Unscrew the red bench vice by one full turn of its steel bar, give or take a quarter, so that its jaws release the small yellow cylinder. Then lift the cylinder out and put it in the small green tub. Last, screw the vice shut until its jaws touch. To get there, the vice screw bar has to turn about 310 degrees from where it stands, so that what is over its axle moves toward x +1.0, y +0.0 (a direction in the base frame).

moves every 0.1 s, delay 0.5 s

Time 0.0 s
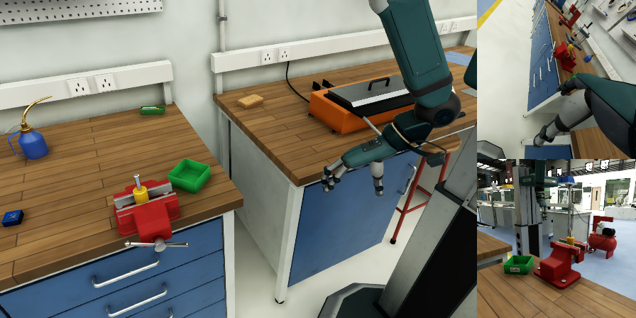C536 R567618383500600500401500514096t515488623i521606624m504606625e555487389

hold
Rt500499499i500502499
Rt500492497i500509496m500505498
Rt498485492i500516491m500514492
Rt499480487i500522484m500516488
Rt501483487i500518487m500515488
Rt501490491i500512489m500512490
Rt501495495i500505494
Rt500498497m500505496
Ri500500499
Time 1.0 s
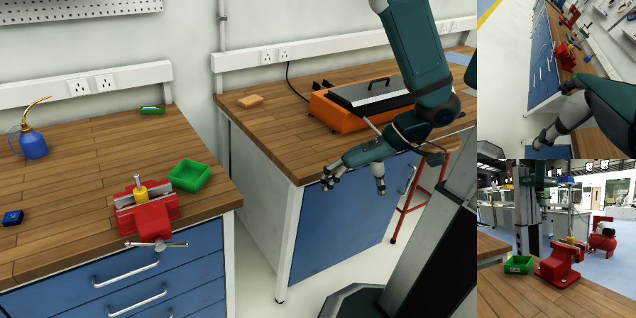C536 R567618383500600500401500514096t515481620i521611622m504612623e555487389

R491501497502496500500
R478504493505489501500
R464506488508483502500
R454507484511479502500
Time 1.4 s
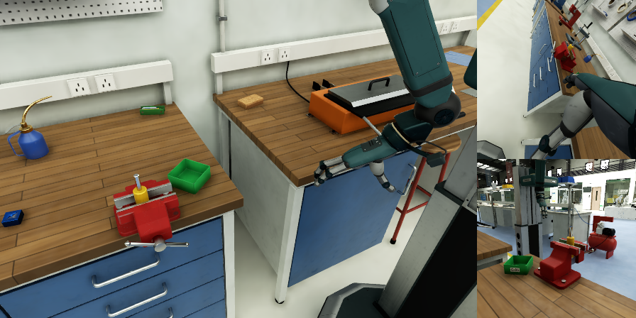C536 R567618383500600500401500514096t515465608i521630608m504628610e555487389

R447507482513476503500
R443507481514475504500
R442506479514476505500
R443506479514477505500
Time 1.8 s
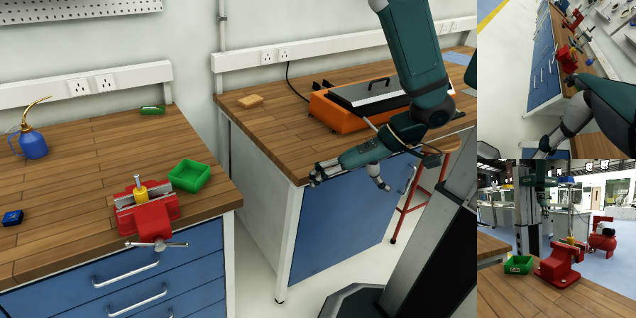C536 R563619382499600503400499507096t515464606i521630607m504631608e555486386

R443506479514478505500
R443506479515478506500
R443506479515479506500
R443505479515480507500
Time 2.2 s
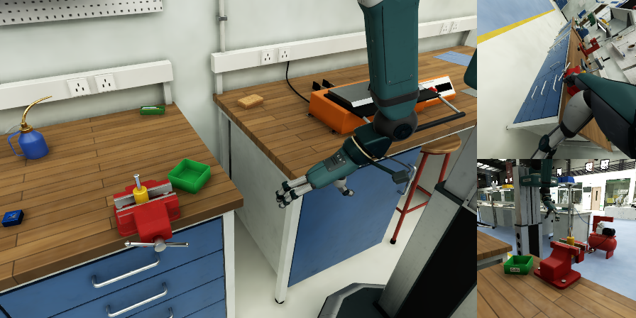C536 R541622376492598519404497473096t515464606i521630607m504631608e555484377

R444505479515480507500
R444506479516481507500
R444506479516482507500
R444507480516482508500
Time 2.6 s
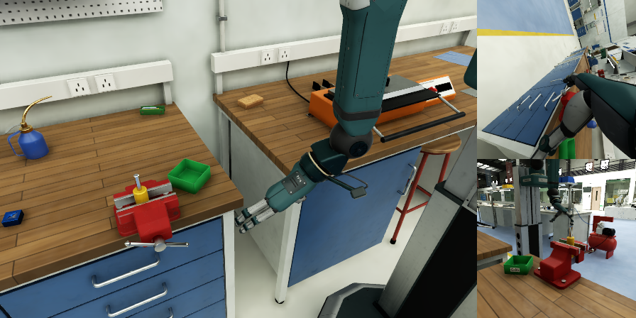C536 R516624368476591534418500443096t515464606i521630607m504631608e555487370

R444507480516483508500
R445507480516484508500
R449506482515485508500
R453506483514487507500
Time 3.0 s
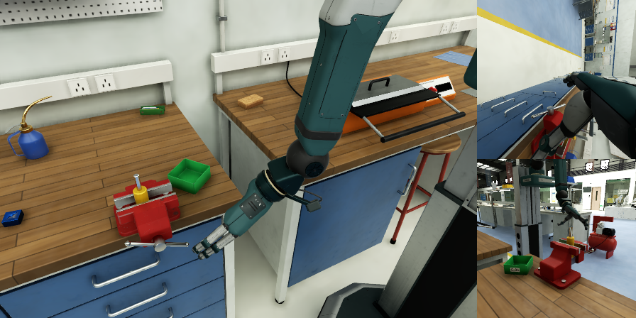C536 R492626360456578544438509422096t515464606i521630607m504631608e553495365

R460505485512489506500
R466505487510491506500
R473504490508493505500
R479503492506495503500
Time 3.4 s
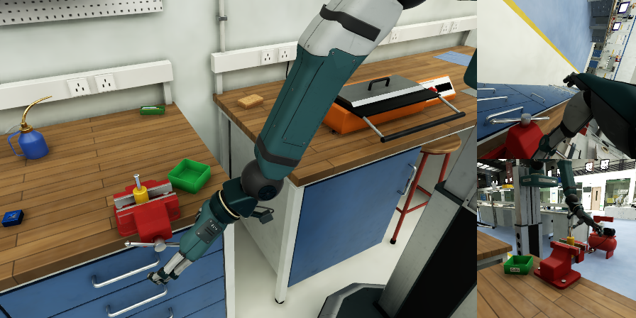C536 R467628352437562547457523413096t515464606i521630607m504631608e552509362

R487502495504497502500
hold
hold
hold
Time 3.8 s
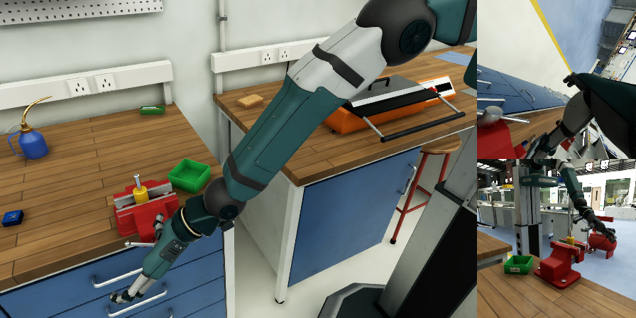C536 R448630346424547545470536412096t515464606i521630607m504631608e554527360

R500500500
hold
hold
hold
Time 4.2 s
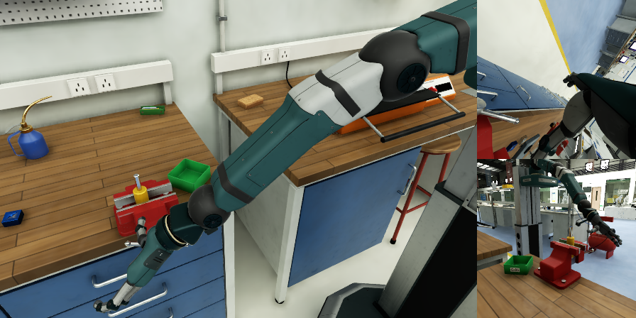C536 R442630344420542544473540413096t515464606i521630607m504631608e557538360

Re497496499
Re496495499
Re494493499
Re493492499
Re493492499
Re493492499
Re493492498
Re493492498
Re493492498
Re493492498
Re493492498
Re493492498
Re493492498
Re493492498
Re493492498
R500499500e496494499
Re493492498
Re495495499
R500499500500500500500e498497499
Re497498499
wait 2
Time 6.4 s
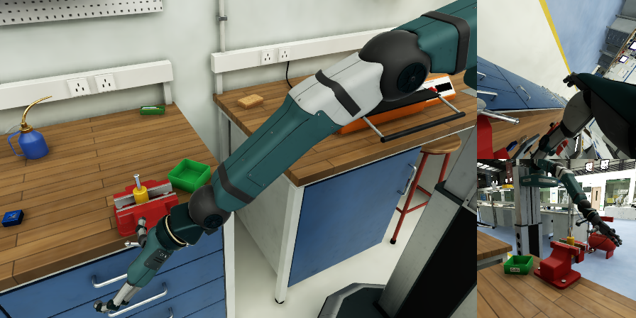C536 R442630344420542544473540412096t515464606i521630607m504631608e556538360

hold
hold
R500499500
Re498497500
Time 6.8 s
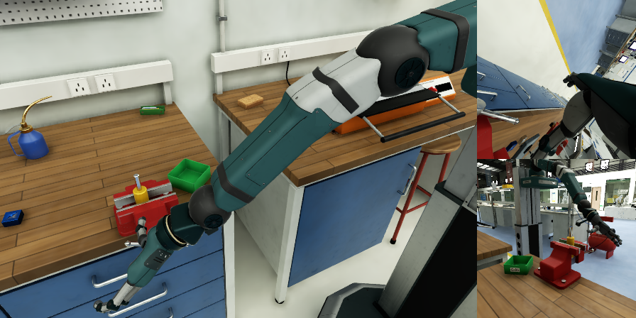C536 R442630344420542544473540412096t515464606i521630607m504631608e555536360

hold
Re497497500
Re497496500
Re497497500
Re498496500
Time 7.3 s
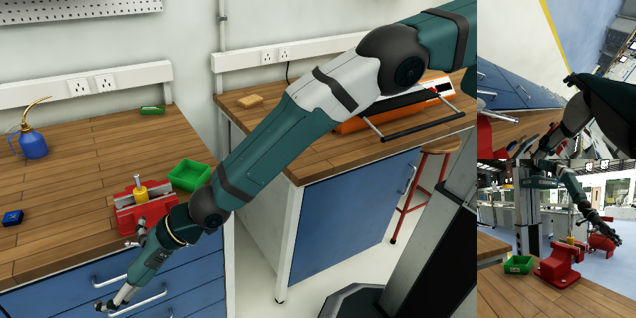C536 R442630344420542544473540412096t515464606i521630607m504631608e555536360

Re498497500
Re498497500
Re498497500
Re498497499
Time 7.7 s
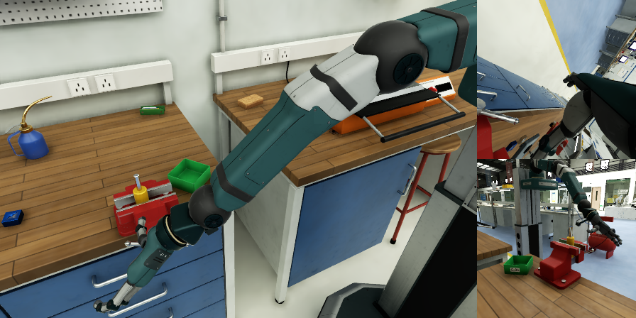C536 R442630344420542544473540412096t515464606i521630607m504631608e554535360

Re498498500
Re499498500
Re499499500
Re499499500
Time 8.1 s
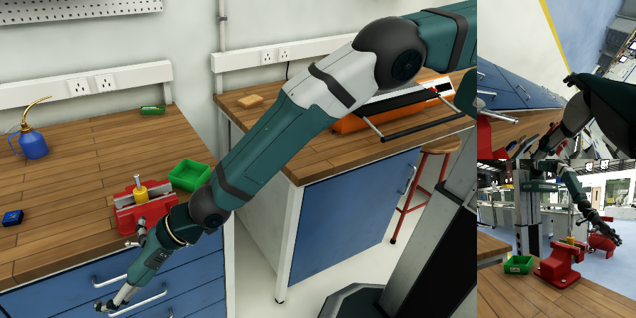C536 R442630344420542544473540412096t515464606i521630607m504631608e553533359

hold
hold
R500500500
hold
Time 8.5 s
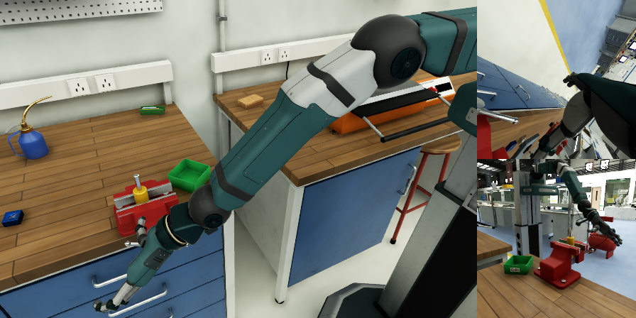C536 R442630344420542544473540412096t515464606i521630607m504631608e552533359

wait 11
R500499500
hold
hold
hold
hold
hold
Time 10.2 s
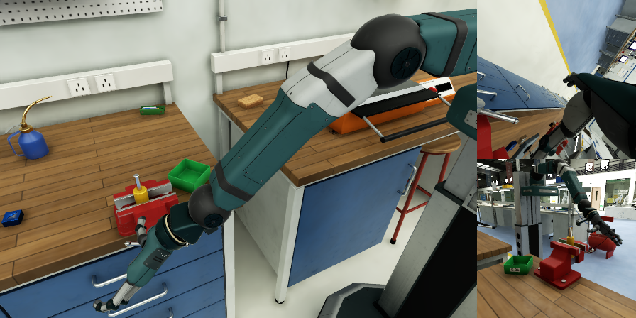C536 R442630344420542544473540412096t515464606i521630607m504631608e552533359

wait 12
R500501500
R500504500e500504500
R500510500e500510500
R500516500e500516500
R500521500e500521500
R500525500e500526500
R500525500e500526500
R500522500e500523500
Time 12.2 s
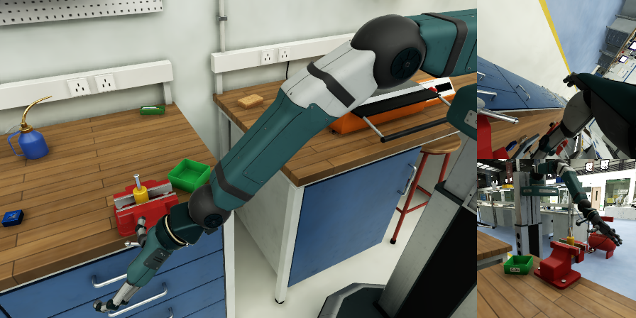C536 R442630344420542544473540412096t515464606i521630607m504631608e552533359

R500519500e500519500
R500518500e500518500
R500518500e500518500
R500518500e500518500
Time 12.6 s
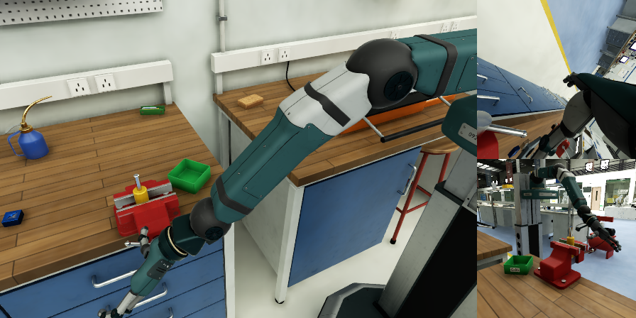C536 R442639344420542544473540412096t515464606i521630607m504631608e552542359

R500519500e500518500
R500520500e500520500
R500521500e500520500
R500522500e500522500
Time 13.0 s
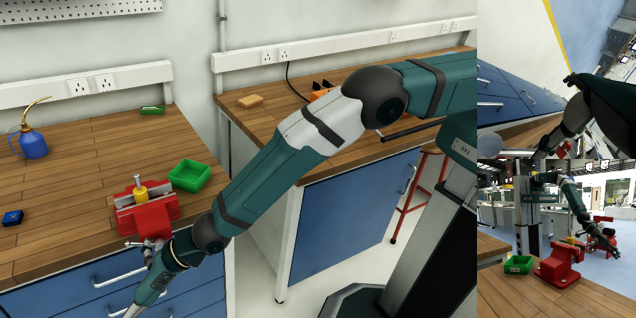C536 R442648344420542544473540412096t515464606i521630607m504631608e552551359

R500523500e500523500
R500523500e500523500
R500522500e500522500
R500521500e500521500
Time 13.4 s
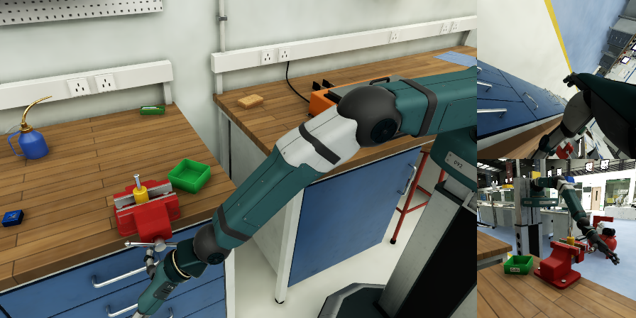C536 R442656344420542544473540412096t515464606i521630607m504631608e552559359

R500519500e500519500
R500515500e499514499
R500509500e499508499
hold
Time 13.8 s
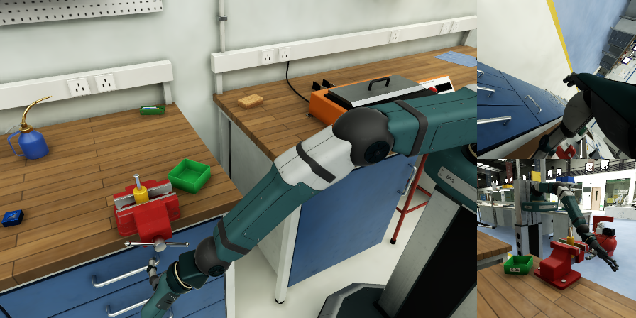C536 R442666344420542544473540412096t515464606i521630607m504631608e552569359

hold
hold
hold
hold
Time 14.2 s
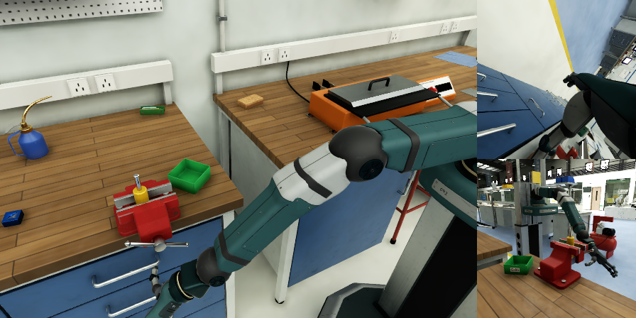C536 R442674344420542544473540412096t515464606i521630607m504631608e552577359

R509500511500501500500
R517500524500503500500
R522500532500504500500
R523499534500504500500
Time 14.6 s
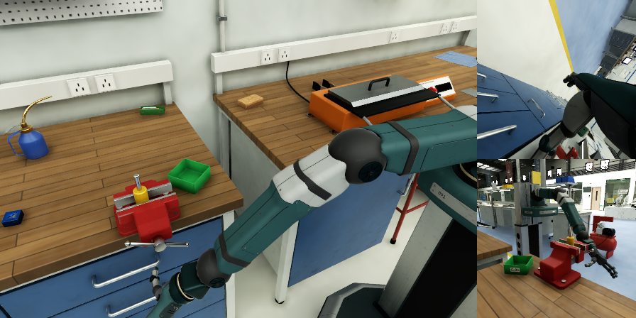C536 R442674344420542544473540412096t515464606i521630607m504631608e552577359

R517493528500504500500
R510485520500503500500
R509479514
R511475510
R509465505
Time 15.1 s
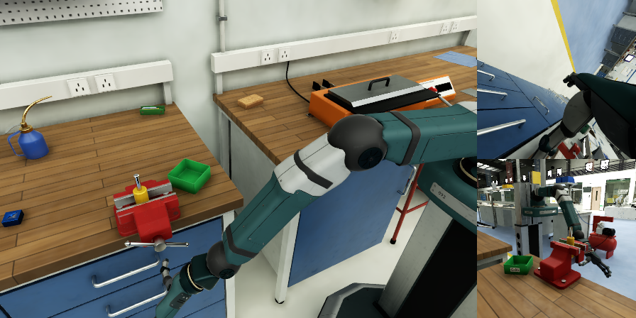C536 R448674352422542546470540413096t515464606i521630607m504631608e552571362

R504455501t498496497
R492451495t495495496
R479455490501498499500t493494495
R466466485501498499500
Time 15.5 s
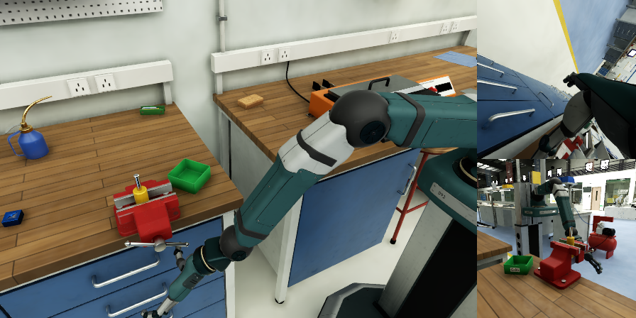C536 R454669361424541550466540415096t515464606i521630607m504631608e553561366

R458479481501497500500t492496496
R455497479t490498498
R456513477501497499500t488499499
R462531478501497499500
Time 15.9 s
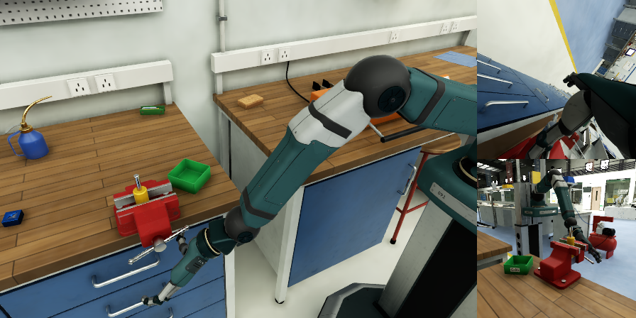C536 R455653360423541549466539414096t522466608i521630607m504631608e557547366

R472543482t489500499
R489552488t492500498
R504553496t495500498
R519548504500500500500t498500499
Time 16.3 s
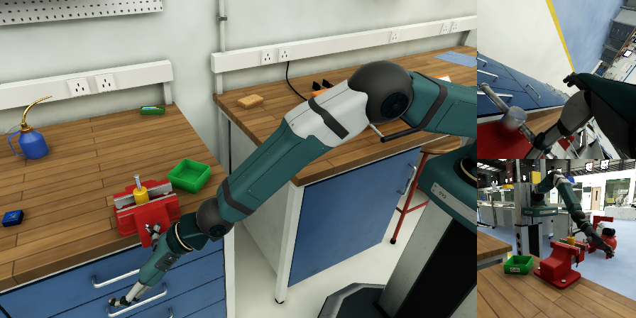C536 R441645353422541547468539414096t523462605i521630607m504631608e555552364

R530540511500501500500t503499499
R536526514t507499499
R538513516500502500500t509499499
R532501514t511498499
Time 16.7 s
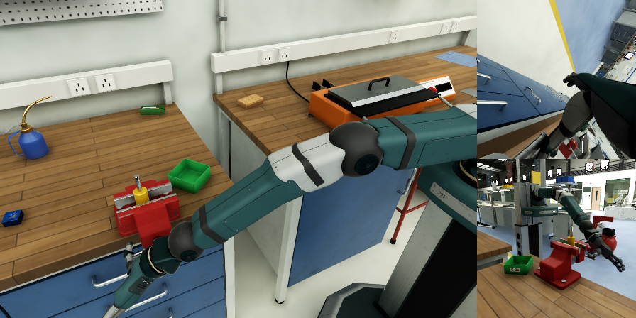C536 R429659348422542546470540413096t509463605i521630607m504631608e552579362

R525496512499502500500t510497498
R514497509t509496498
Rt507496497
Rt503497498
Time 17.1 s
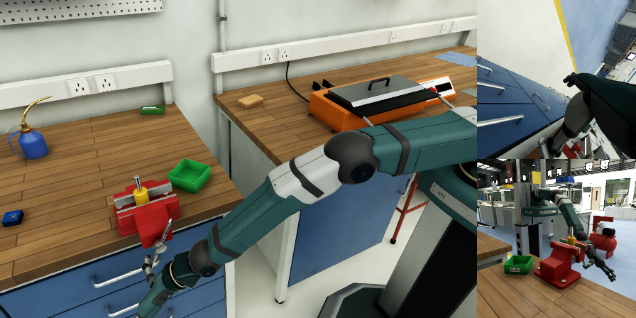C536 R439675352422541547470541414096t504465606i521630607m504631608e552579363

Rt501498499
Rt499499499
hold
R500500502
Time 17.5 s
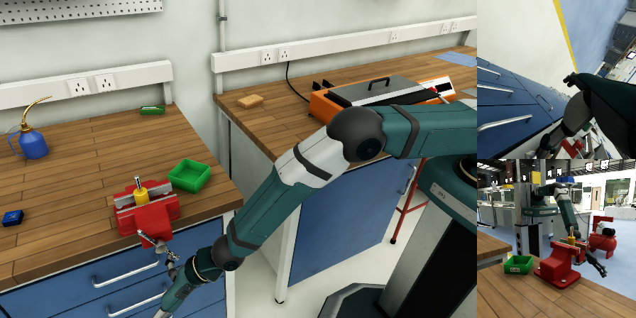C536 R449674356423542548468540414096t515465606i521630607m504631608e552569364

R500499503t498499499
hold
R500500501
Rt499499499
Rt499499499
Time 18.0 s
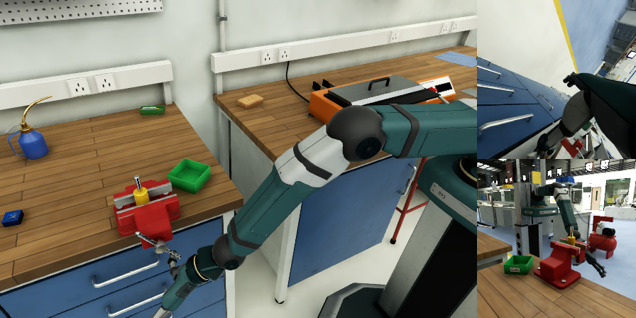C536 R449674357423542548468540414096t517463605i521630607m504631608e552569364

R501498493499500500500
R501496480496500498500t499499499
R501486470489504495500t500508508i500488510m500488510
R499470468481511492500t500512510
R496456475474518489500t500512510i500488510m500488510
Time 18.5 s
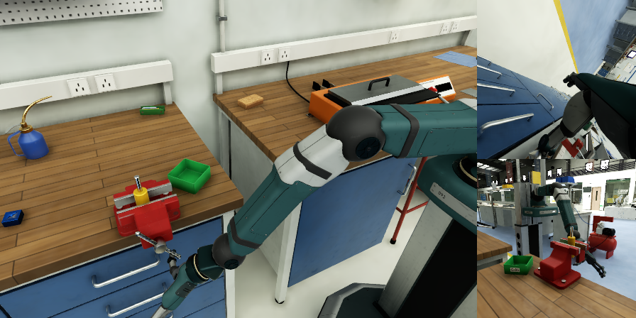C536 R449674357423542549468540414096t516463605i521630607m504631608e552569365

R494448486472523487500t500508506i500487508m500488508
R492444500473526486500t500506504i500487508m500488508
R490441513474529487500i500486507m500487506
R490442523475530489500t500504502i500487504m500487503
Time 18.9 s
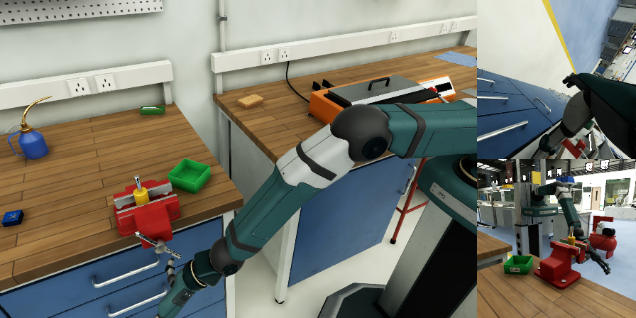C536 R450671348427550546466532412096t515466609i521625612m504625613e553567362

R490445532477530490500t500505503i500487502m500487501
R490450540479530491500t500508504i500487500m500488500
R490456547481529492500t500508504i500490500m500488500
R491465550483528493500t500512504i500489500m500488500
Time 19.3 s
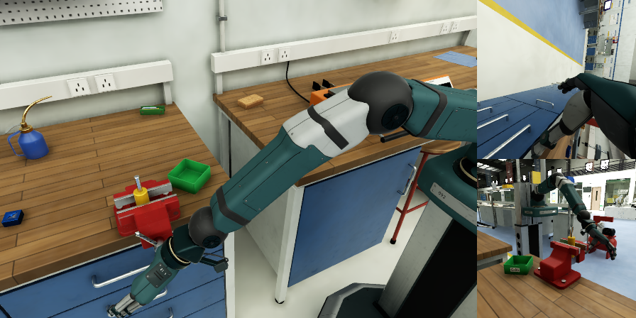C536 R448650344455579541440507420096t515478618i521610623m504610624e556553361

R492473550484527495500t500511502i500496500m500490500
R495483546487524496500t500510501i500496500m500495500
R496490542489520496500t500512500i500497500m500497500
R497495535491516497500t500512500
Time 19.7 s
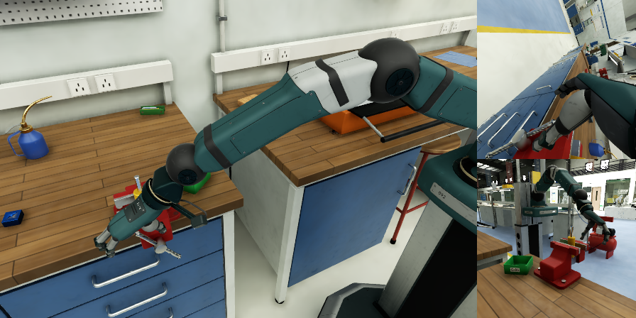C536 R445628358482595526412496453094t515485621i521592626m504595625e558543368

R498498527493513498500t500512500
R500501518496508499500i500494499m500496499
R500500509t500503500i500500499m500499500
R500500503500501500500t501509500i500495500m500497500
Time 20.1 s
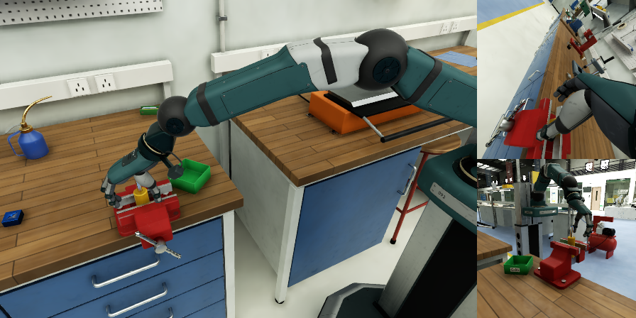C536 R443618377497600508401498489072t515498624i521585626m504584625e558542378

Rt500501500i500503500m500502500
hold
R500503500t500504500i500495500m500495500
R500509500t500505500i500495500m500495500
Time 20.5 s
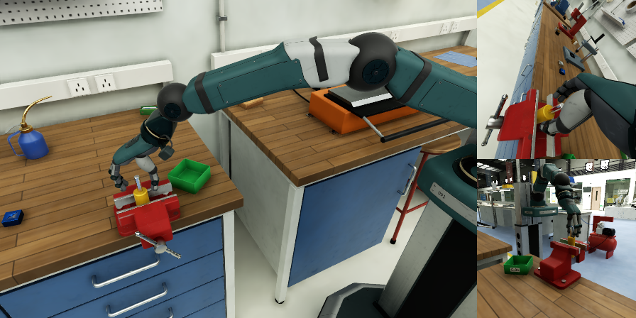C536 R442617386500600500400500506055t515510624i521580625m504581625e557544383

R500514500i500495500
R500515500t500504500i500495500m500495500
R500513500t500504500m500495500
R500509500t500504500i500496500m500495500
